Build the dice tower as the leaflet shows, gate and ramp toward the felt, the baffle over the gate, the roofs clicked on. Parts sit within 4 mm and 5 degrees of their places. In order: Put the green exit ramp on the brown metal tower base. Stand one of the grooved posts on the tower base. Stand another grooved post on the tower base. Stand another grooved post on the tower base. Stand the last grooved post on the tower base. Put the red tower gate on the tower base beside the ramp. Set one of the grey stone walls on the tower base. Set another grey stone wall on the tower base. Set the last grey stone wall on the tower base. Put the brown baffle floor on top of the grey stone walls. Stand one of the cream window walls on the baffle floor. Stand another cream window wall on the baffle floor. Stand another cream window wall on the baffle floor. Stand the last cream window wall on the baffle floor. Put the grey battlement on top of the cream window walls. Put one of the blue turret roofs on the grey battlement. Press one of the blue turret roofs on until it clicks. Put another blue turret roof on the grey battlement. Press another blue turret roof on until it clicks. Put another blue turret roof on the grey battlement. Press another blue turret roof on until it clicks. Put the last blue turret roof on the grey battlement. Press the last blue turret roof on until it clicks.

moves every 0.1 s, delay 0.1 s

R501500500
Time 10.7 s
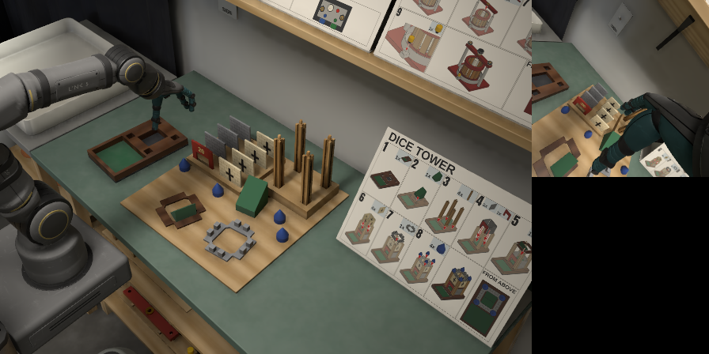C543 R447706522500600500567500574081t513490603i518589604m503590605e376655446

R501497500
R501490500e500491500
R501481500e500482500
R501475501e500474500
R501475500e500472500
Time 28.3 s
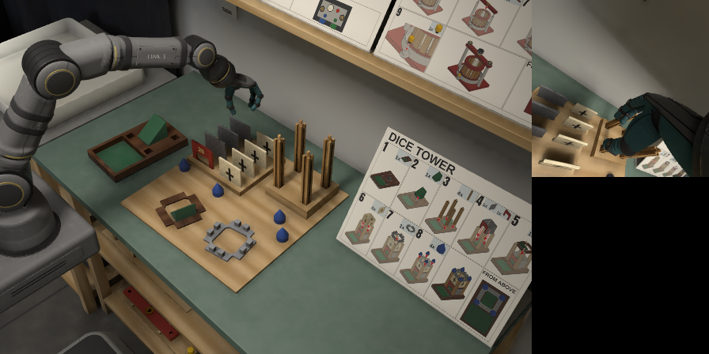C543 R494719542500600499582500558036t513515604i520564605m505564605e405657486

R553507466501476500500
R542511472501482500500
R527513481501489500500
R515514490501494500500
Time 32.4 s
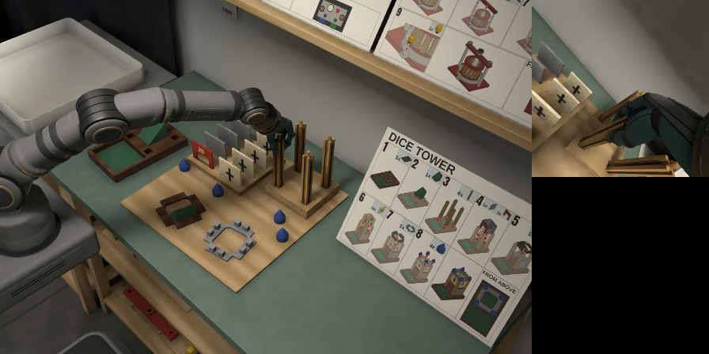C543 R507739533500600500567500574013t511526606i519552604m504551603e423674479

R500492500
R500483500
R500470500
R499462501
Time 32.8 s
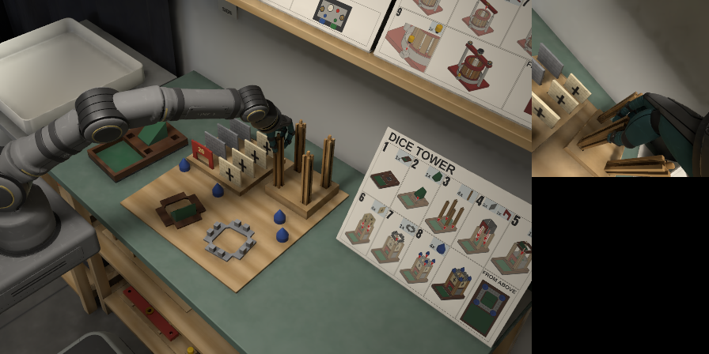C543 R507735533500600500567500574013t511526606i519552604m503551603e422673479

R494460506
R487463514499500500500
R475465527e484481508
R464467539499501501500
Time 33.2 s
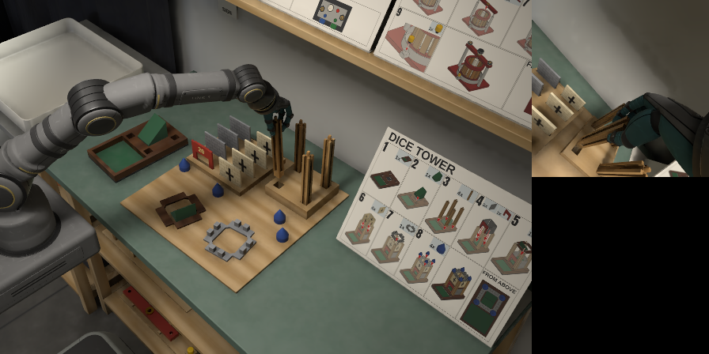C543 R503722538500600500567500574013t511526606i519552604m503551603e418668481

R453469549
R446473553500502502500
R442477555500502502500
R440482554499503502500
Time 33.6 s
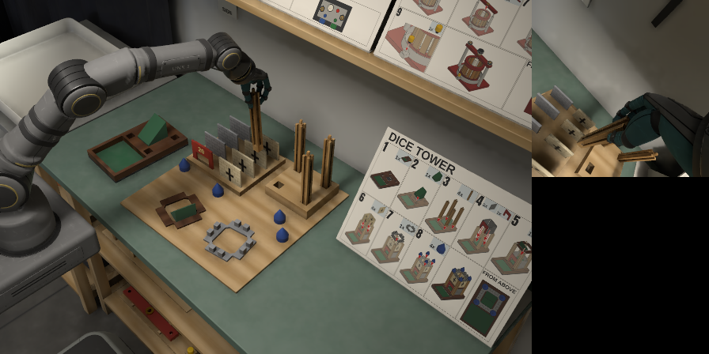C543 R488714552499600499569501573013t511526606i519552604m503551603e409660486

R438486554
R436490553499503502500
R435494553
R434498552500502502500
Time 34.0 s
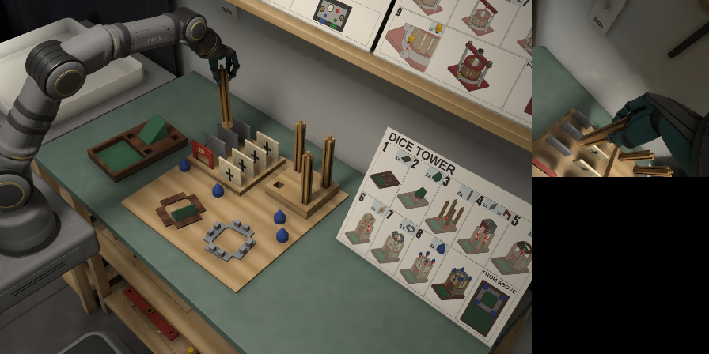C543 R465710572497600499571503570013t511526606i519552604m503551603e400655493

R433503550500502502500
R433507549500502502500
R432513546500502502500
R433518545500502502500
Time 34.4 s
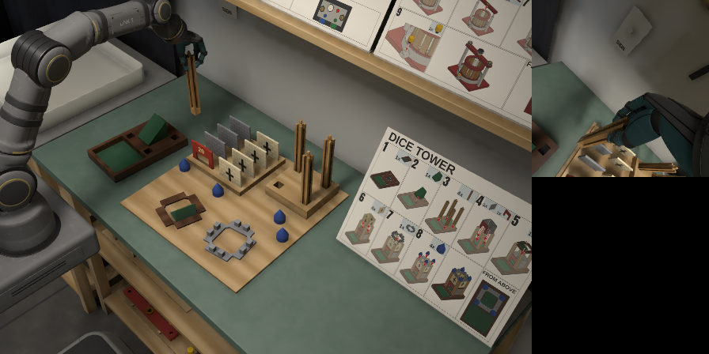C543 R443713588495600498573505569013t511526606i519552604m503551603e393654499

R435525541500502502500
R439532537
R450536529500502501500
R462538521
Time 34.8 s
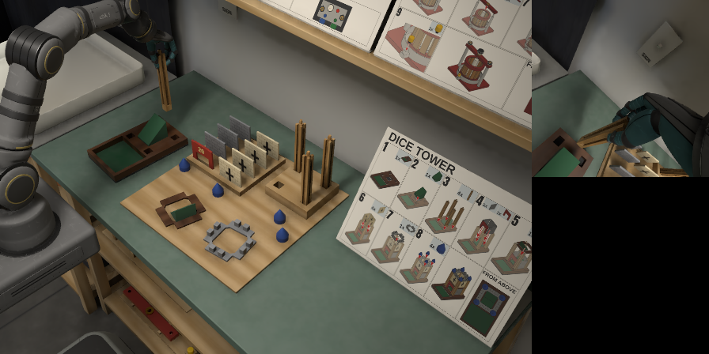C543 R424723600493600498574506567013t511526606i519552604m503551603e387656507

R477534511
R489528505
R497517501
hold
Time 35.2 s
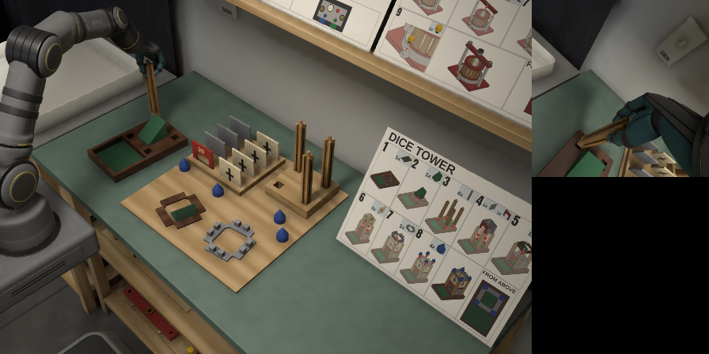C543 R420731602493600498574506567013t511526606i519552604m503551603e386658511

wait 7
R501499499
hold
hold
R500500499499500500500
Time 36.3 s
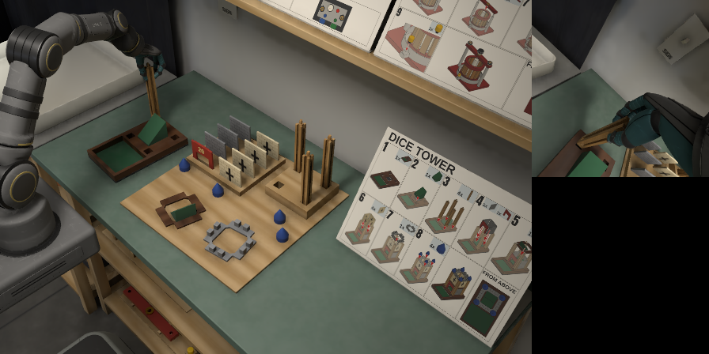C543 R420732602493600499574506567013t511526606i519552604m503551603e386658511

R500502500498499500500
R500504500498498499500
R501506500e505503502
R502507500
R502507499
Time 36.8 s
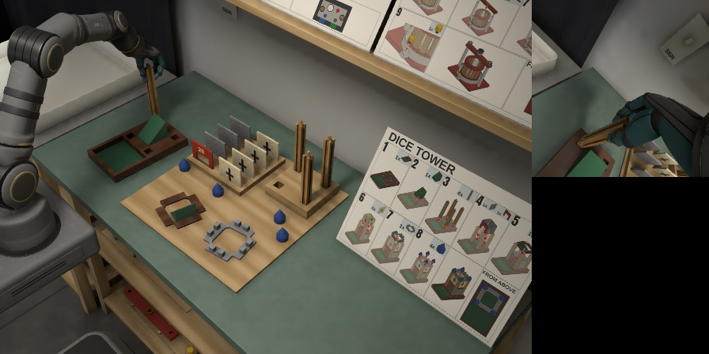C543 R420733602494600497573507568013t511526606i519552604m503551603e387659512

R501508500
R500507499
R500507500
R500507499
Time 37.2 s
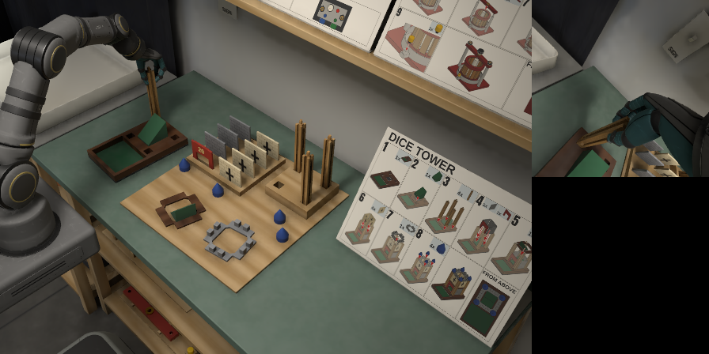C543 R420736602494600496573507568013t511526606i519552604m503551603e387660512

R501507500
R501507499
R501506499
hold
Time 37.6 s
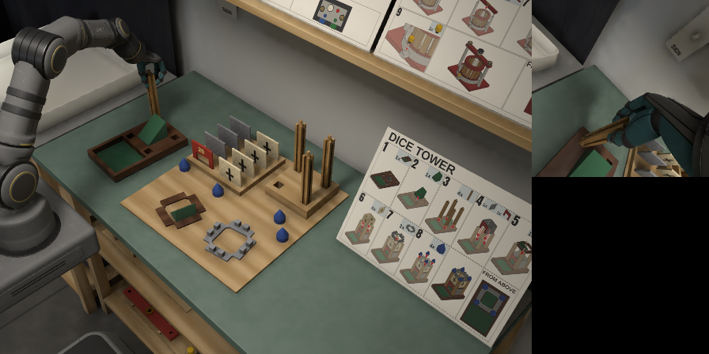C543 R420738602494600496573507568013t511526606i519552604m503551603e387660513

hold
hold
hold
R501501500t500508498i500497499m500496498
Rt500501500i500499500m500499500
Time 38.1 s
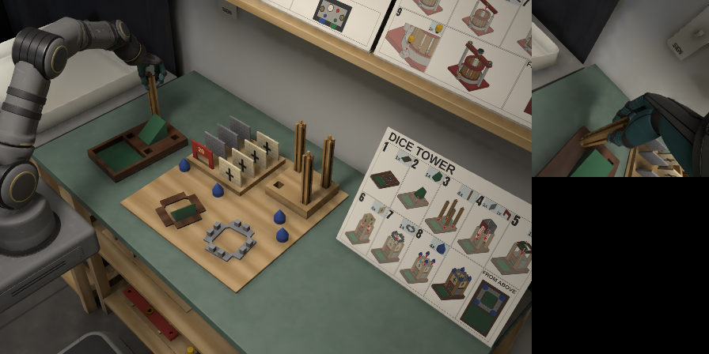C543 R420739602494600496573507568013t511526606i519552604m503551603e387661513

Rt500499500i500501500m500501500
R500497499t500499500i500502500m500502500
R500490499t500499500i500503500m500502500
R500481499t500498499i500503500m500503500
R501468500t501490499i500509501m500508501
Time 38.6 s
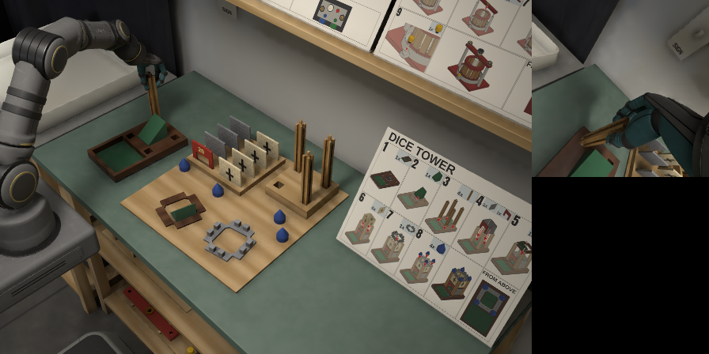C543 R420738602494600496573507568018t511523606i519554604m503553603e387660513

R501459500t501492499i501508501m501509502
R501457500t501495499m502506502
R501461499t501500499i501501500m502501501
R500473499t501501500i500499501
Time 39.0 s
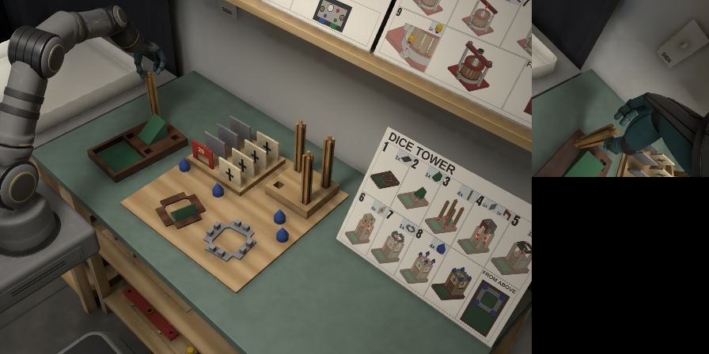C543 R420726602494600497573506568033t512516605i520562605m505562605e387658510

hold
hold
hold
hold
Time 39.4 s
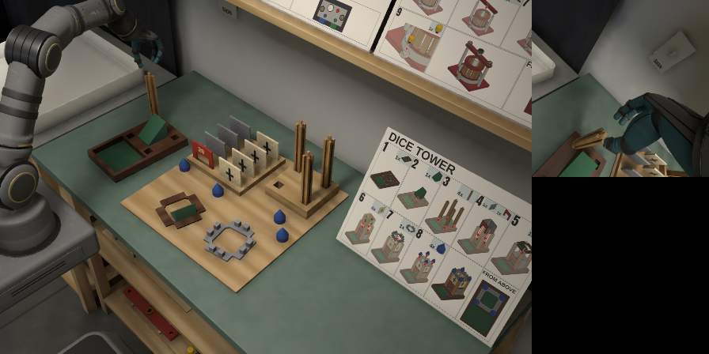C543 R420721602494600497573507568031t513517605i520561606m505561605e386657509

hold
B500493500
B501480500
B501465500
B502452500
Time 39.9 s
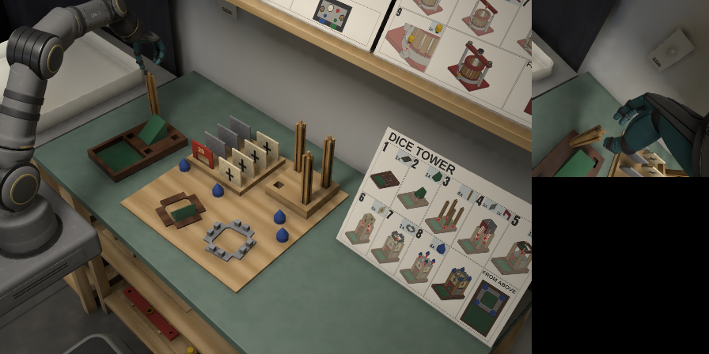C543 R425721598494600496573507568031t513517605i520561606m505561605e391657504

B502442500
B502436501
B502434501
B502435500
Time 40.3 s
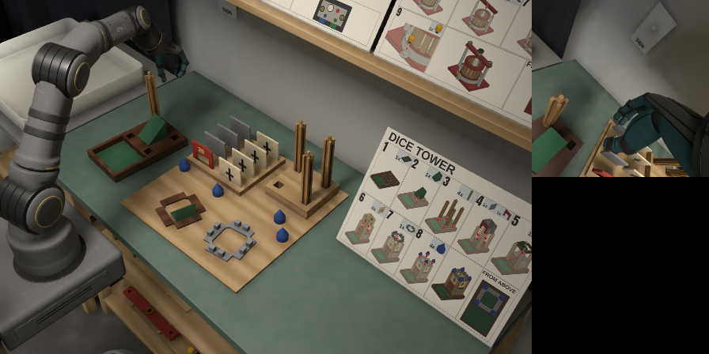C543 R443721580494600497573507568031t513517605i520561606m505561605e409657487

B502440500
B502448500
B501460500
B501474500
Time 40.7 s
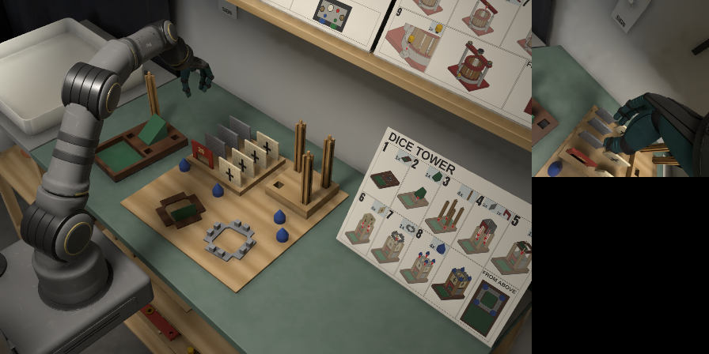C543 R458721565494600497573507568031t513517605i520561606m505561605e424657473

hold
hold
hold
hold
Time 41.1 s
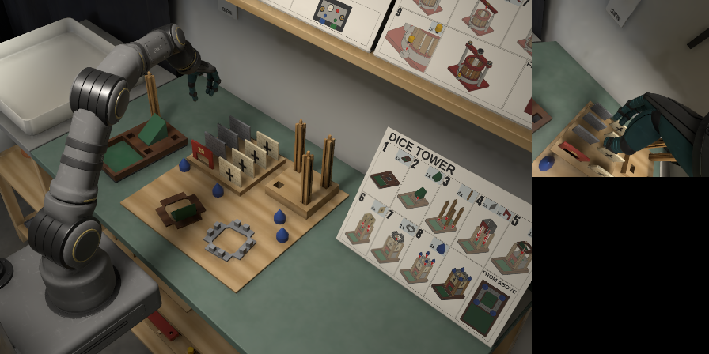C543 R460721564494600496573507568031t513517605i520561606m505561605e426657471

hold
R511497492t500498500i500503500m500503501
R521495485
R538493473501499499500
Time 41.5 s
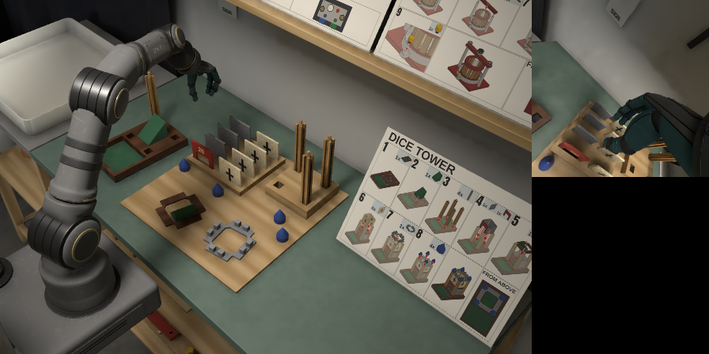C543 R462720562494600496573507568034t513516605i520563606m505563606e426656470

R550492463501498499500m500501500
R561492456501498498500
R566493452501498498500
R569496450501497498500
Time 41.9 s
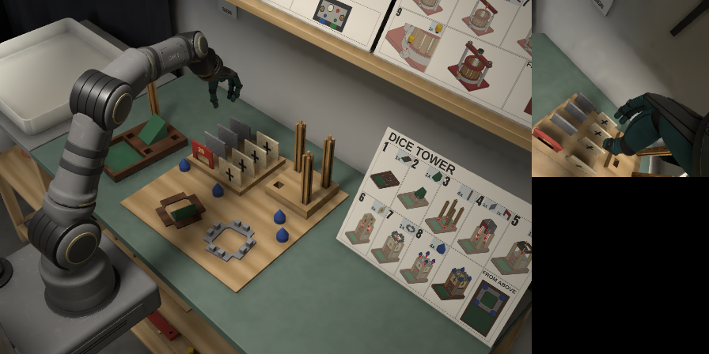C543 R482718548496600498572504570036t513515605i520564606m505564606e430654462

R570498449501497498500
R570501449501497498500
R569503450501498498500
R567505451501498498500
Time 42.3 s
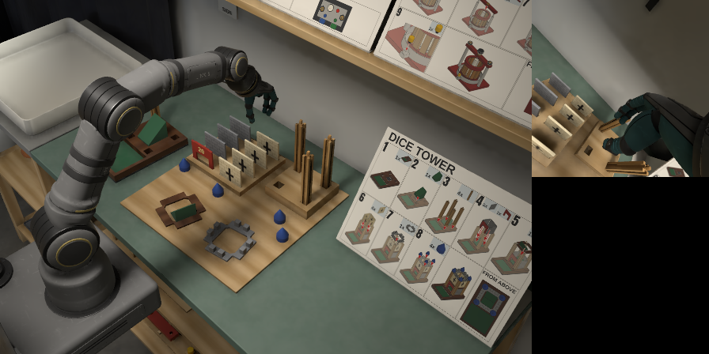C543 R501718534498600499570502572036t513515605i520564606m505564606e437654455

R563507454501498498500
R555509460501498499500
R544511468
R530513479501499499500
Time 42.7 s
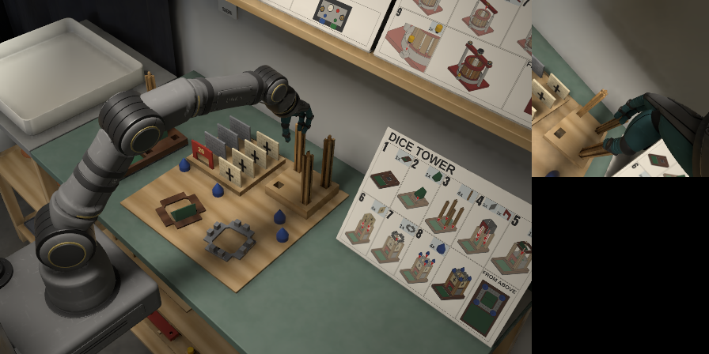C543 R520720520499600500568501573036t513515605i520564606m505564606e446658450

R517513488
R507510494
R502506498
hold
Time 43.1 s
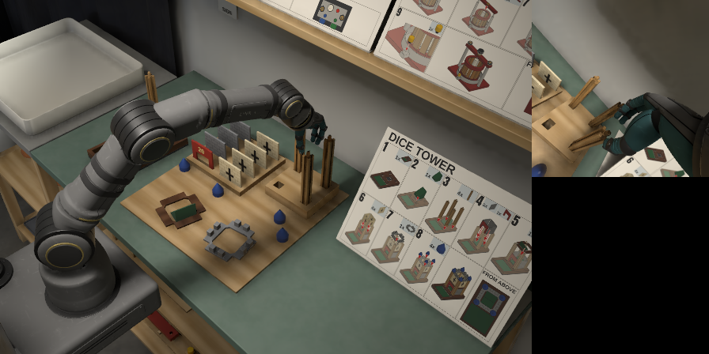C543 R524724517500600500568500574036t513515605i520564606m505564606e448660449

hold
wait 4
R500509500t500504500i500496500m500496500
R499519500500501500500t500504499i500497499m500498499
R499531500t501510499i500495499m500495499
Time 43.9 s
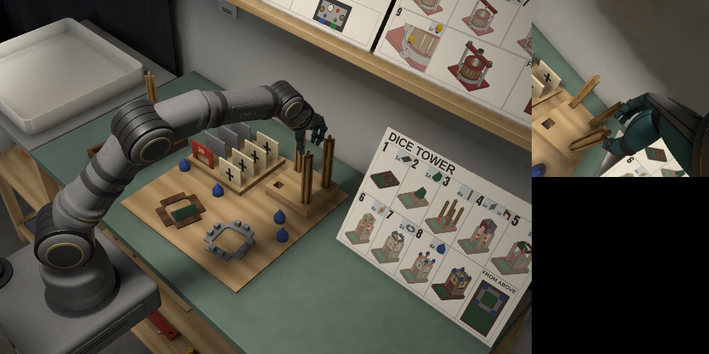C543 R524725517500600500568500574033t513517605i520562606m505562606e449660449

R499536500t500502500i500498500m500499500
R500533500t500506499i500496499m500496499
R500526500t499497500i501500500m500500501
R500515500
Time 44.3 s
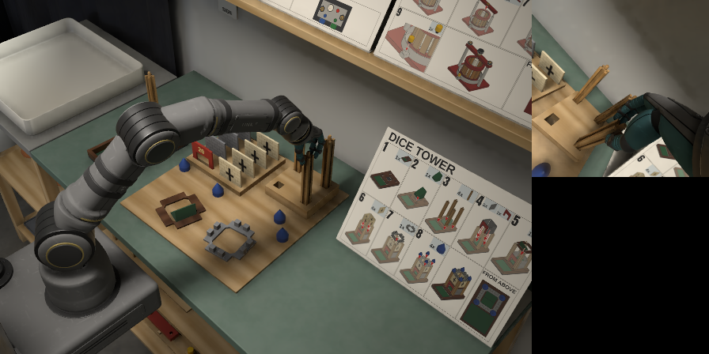C543 R524737517500600500568500573022t513523604i520558605m505558605e451662450

Ri500502501m500501501
R500502500
hold
hold
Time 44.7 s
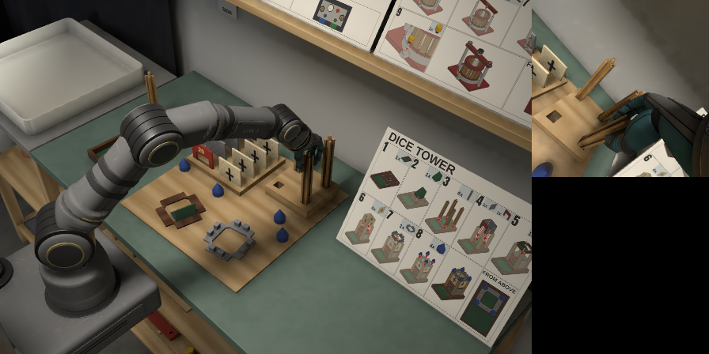C543 R524739517500600500568500573028t512519604i520560606m505559606e451663450

hold
Rt501506501i498495500m498494500
Rt501507500i499493499m498492497
Rt501508500i499492498m498492497
Rt501510499i500492498m500492497
Rt501511498i499492497m500492496
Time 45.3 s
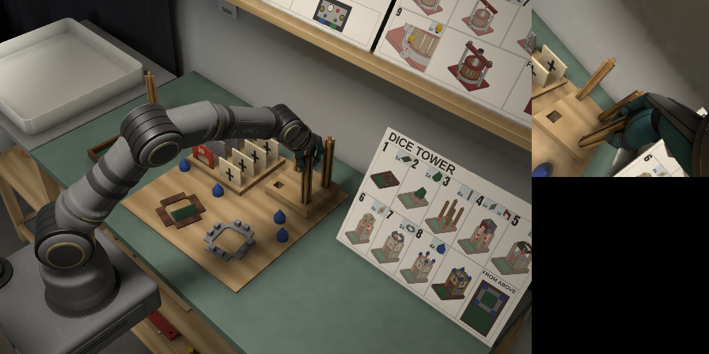C543 R524739517500600500568500573014t513525605i519552604m503551604e451663450

Rt500513497i499492497m500492496
Rt500513497i499492497
Rt499514497i500492497
hold
Rt499514496
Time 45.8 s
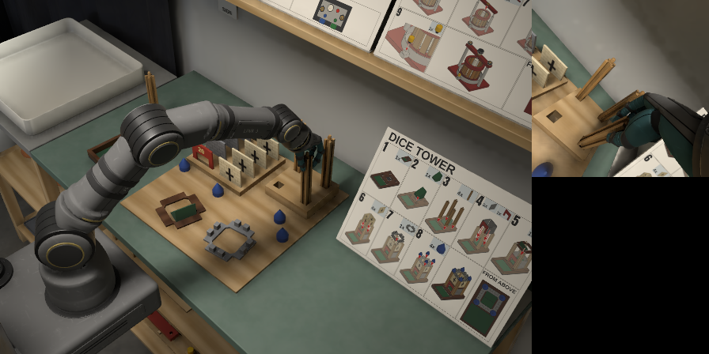C543 R524739517500600500568500573013t512525605i519551604m503550603e451663450

hold
hold
R500492500
R500484500
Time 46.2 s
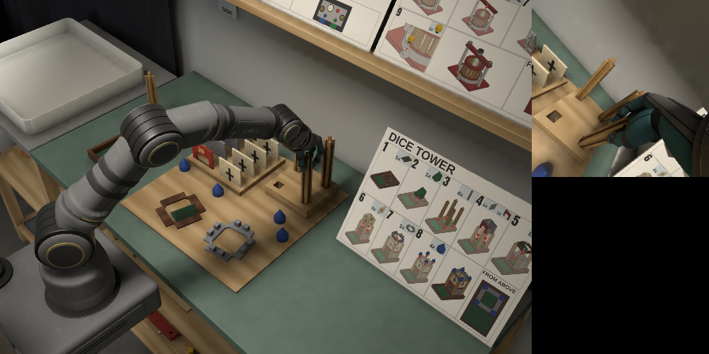C543 R524739517500600500568500573013t511525605i519550604m503551603e451663450

R500471500
R499462501
R494462505
R486465511e488490499
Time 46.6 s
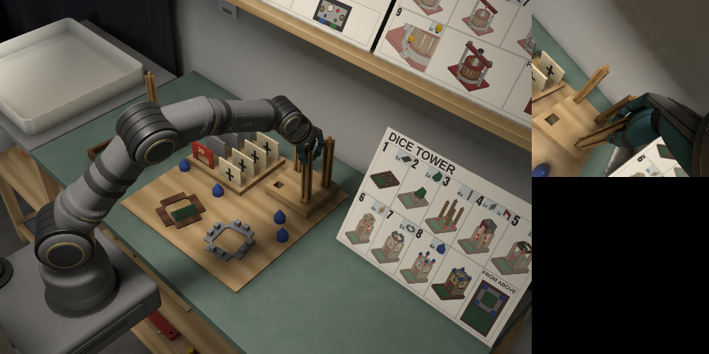C543 R523728518500600500568500573013t511525605i519550604m503550603e448660450

R473468521500500501500
R461467529500501501500
R450467538499501502500
R443469543499502502500
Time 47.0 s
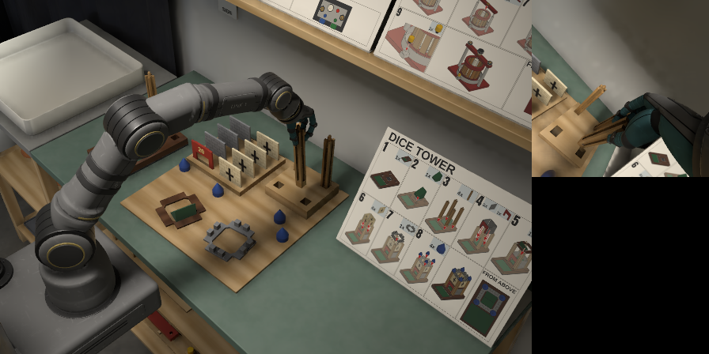C543 R513718526500600500569500573013t511525605i519550604m503550603e442656451

R438473547
R436478548500502502500
R435483549500502502500
R435488549499502502500
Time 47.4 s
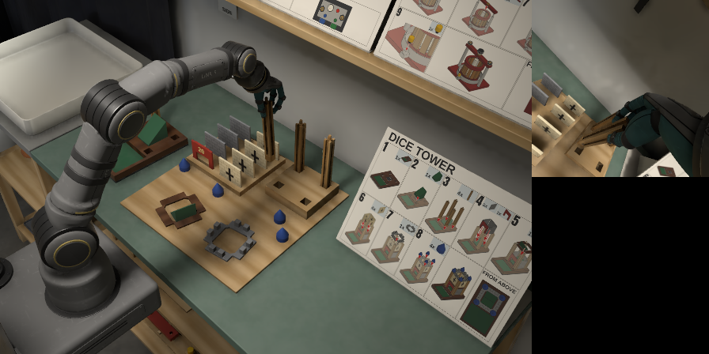C543 R493710541497600500570502571013t511525605i519550603m503550603e433653457

R434494550499502502500
R434499550499502502500
R434505550500502502500
R435510550500502502500
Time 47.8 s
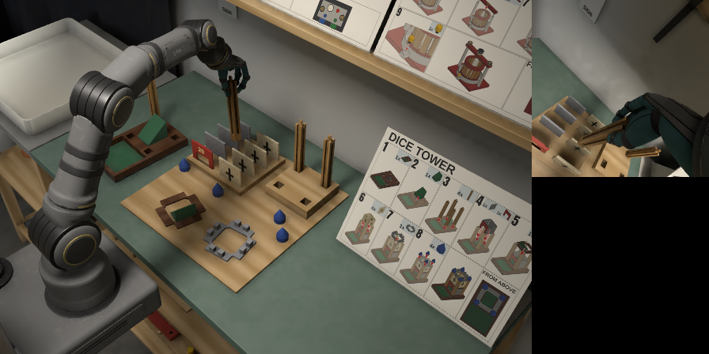C543 R471709557495600499572505569013t511525605i519550603m503550603e428654465

R436517549500502501500
R437523548500502501500
R439529545500502501500
R444534542
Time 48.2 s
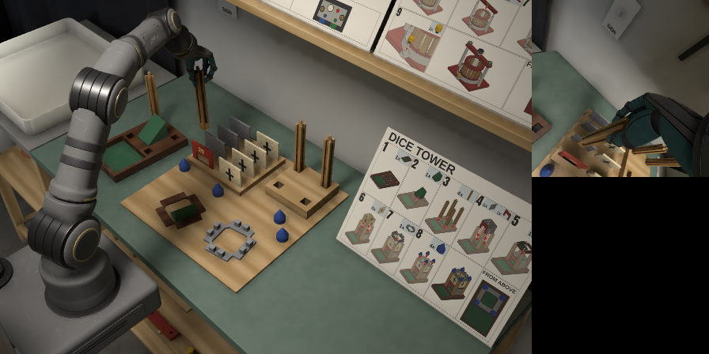C543 R453715571494600498573506568013t511525605i519550603m503550603e423661477

R453536535500501501500
R464537527501501501500
R477532517
R488525509
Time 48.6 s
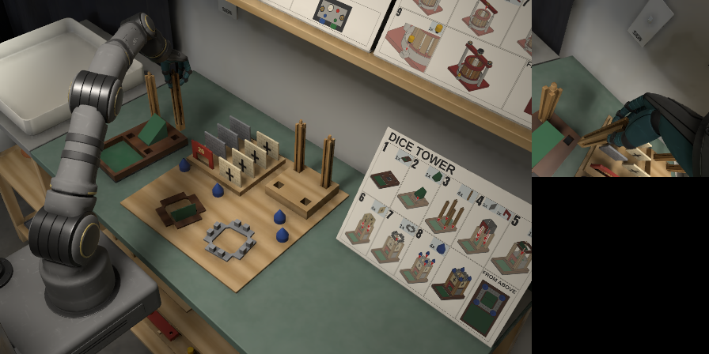C543 R438726583493600498574507567013t511525605i519550603m503550603e419669487

R496515503
R500508500
hold
hold
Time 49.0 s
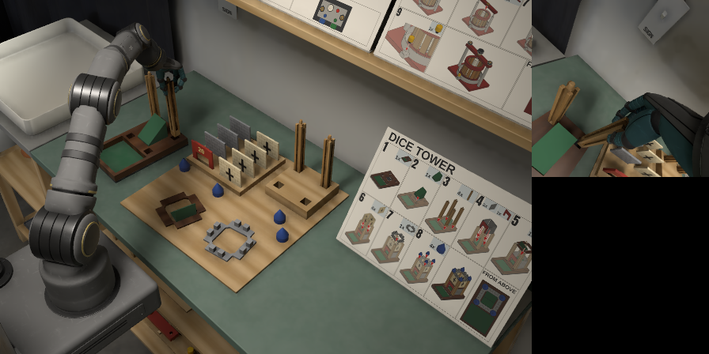C543 R436732584493600499574506567013t511525605i519550603m503550603e418671488

hold
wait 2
R500499500499500500500
R498498502497500500500
R497499503
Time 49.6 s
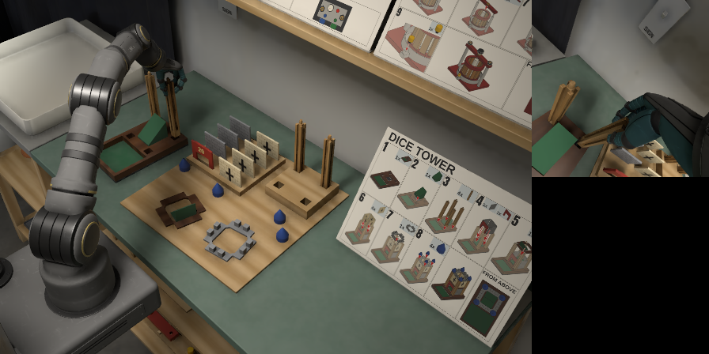C543 R436731585493600497574507567013t511525605i519550603m503550603e418671488

R497502503
R499505501499500500500
R501506500
R502506499
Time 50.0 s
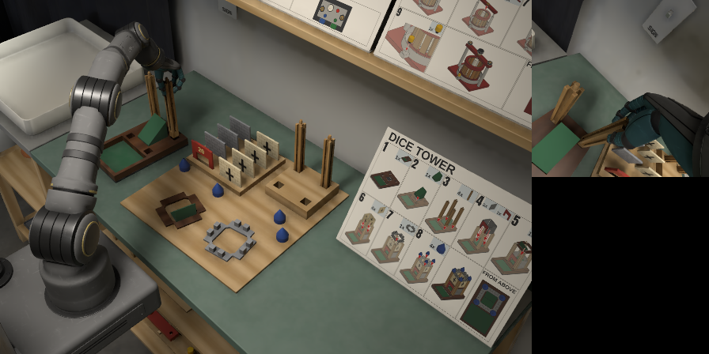C543 R435733585493600496574508566013t511525605i519550603m503550603e418673490

R502507499
R501507499
R501507499
R501507499
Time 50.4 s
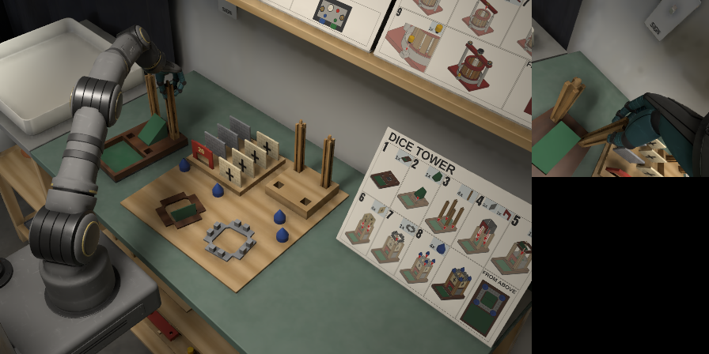C543 R435736585493600496574508566013t511525605i519550603m503550603e418674490

R501507499
R501507499
R501507499
R501506499
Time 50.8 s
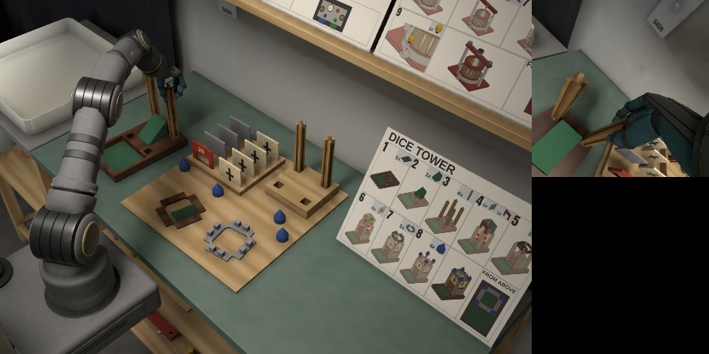C543 R435738585493600496574508566013t511525605i519550603m503550603e418674490

hold
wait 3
R501500500t500509498i500496499m500496499
R501501500t500501500i500499500m500499500
Rt500499500i500501500m500501500
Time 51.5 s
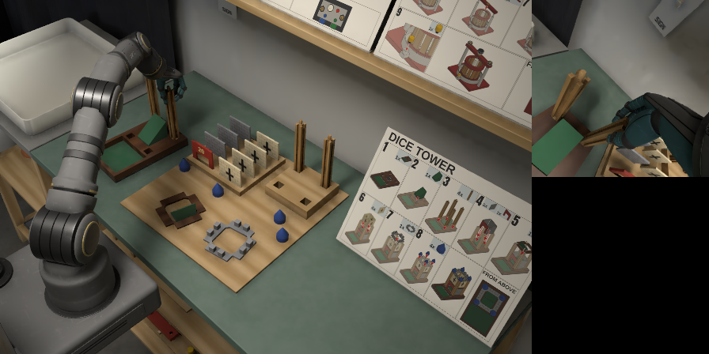C543 R435739585493600496574508566013t511525606i519550604m502551603e418675491

R500499499t500499500i500502500m500502500
R500494499t500499500i500502500m500502500
R500488499t500498499i500503500m500503500
R501480499t501491499i500508501m500508501
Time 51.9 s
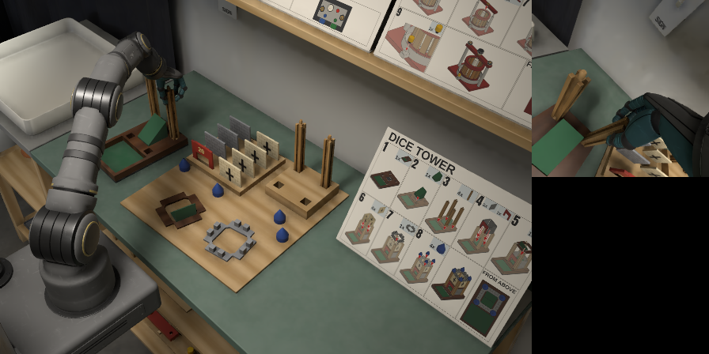C543 R435739585493600496574508566018t510522606i519553604m502553603e418674490

R501473499t502490499i500511501m501512502
R501466499t502493499m502509501
R502463499t501498500i501504501m502504501
R508466496
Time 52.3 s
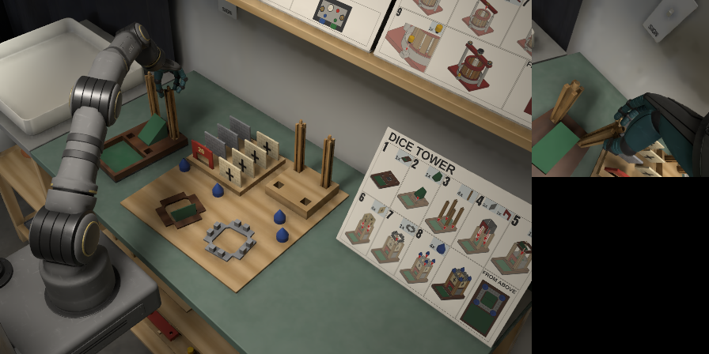C543 R435730585493600496574508566037t512514605i519563605m504564605e417673489

R518471492t500501500
R532476485500499499500m501500500e516486486
R545477480
R558479474501498499500
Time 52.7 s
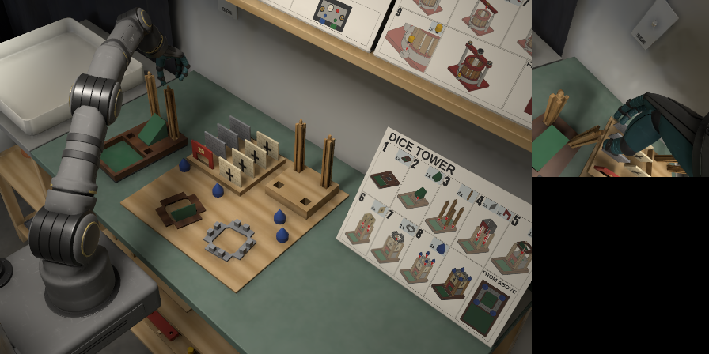C543 R441721583493600496574508567036t512515605i520563606m505564605e421669486

R565481471501498499500
R570484469501498498500
R572488468501498498500
R573491467501497498500
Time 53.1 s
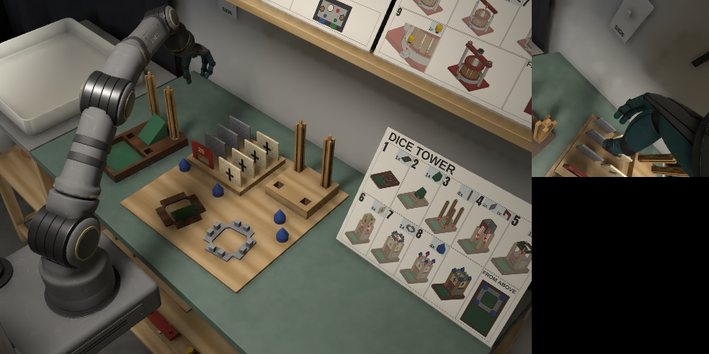C543 R461715574495600497573506568036t512515605i520563606m505564605e429664478

R573495467501497498500
R573499467501497498500
R573503467502498498500
R573507468502498498500
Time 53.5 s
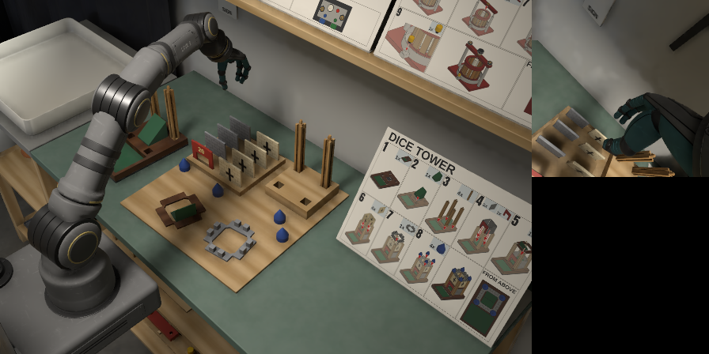C543 R485714563497600498570504571036t512515605i520563606m505564605e438664472

R572510468502498498500
R568513470
R562515472501498499500
R552516476
